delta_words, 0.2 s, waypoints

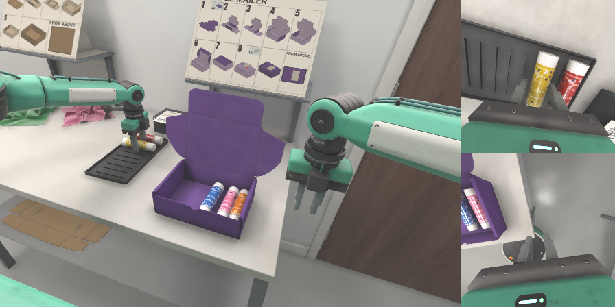R 186 357 355, 1 100 0, 95 -1 -30, 24. L -320 497 775, 1 100 0, 17 0 98, 46. Base. Camera 521, 4 55 83, 100 -7 0

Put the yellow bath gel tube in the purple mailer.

R right 0 tipaway 0 L right 0 tipaway 0 close 45 B500500500
